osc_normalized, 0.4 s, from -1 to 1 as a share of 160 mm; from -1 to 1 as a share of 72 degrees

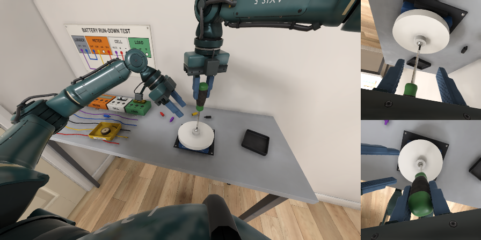R 468 41 1054, 2 1 -100, 48 -88 0, 29. L 470 110 983, 6 -65 -76, 100 8 2, 56. Base. Camera 110 21 1243, 74 19 -65, 25 -97 0

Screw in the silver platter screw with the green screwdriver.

[-0.001, 0.015, -0.001, -0.003, -0.004, -0.711, 1.00, 0.000, 0.000, 0.000, 0.000, 0.000, 0.000, -0.01, 0.000, 0.000, 0.000]
